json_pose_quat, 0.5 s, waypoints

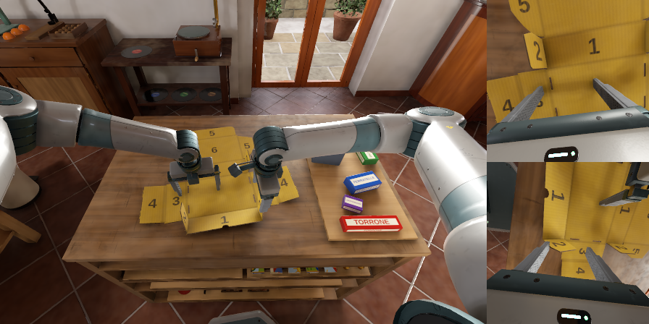R 504 -123 87, 16 0 -99, 99 3 16, 93. L 602 79 16, 14 0 -99, 3 -100 0, 127. Base. Head -9 49. Camera 127 -13 686, 65 -10 -75, -15 -99 0
{"right": {"position": [0.504, -0.123, 0.087], "rotation": [0.056, 0.695, 0.715, 0.057], "gripper": 0.093}, "left": {"position": [0.602, 0.079, 0.016], "rotation": [0.001, -0.997, -0.016, -0.072], "gripper": 0.127}, "base": [0.000, 0.000, 0.000], "head": [-0.150, 0.851]}

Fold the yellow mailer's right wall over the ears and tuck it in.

{"right": {"position": [0.571, -0.120, 0.092], "rotation": [0.061, 0.696, 0.713, 0.062], "gripper": 0.092}, "left": {"position": [0.600, 0.082, -0.001], "rotation": [0.004, -0.998, -0.014, -0.069], "gripper": 0.128}, "head": [-0.152, 0.850]}
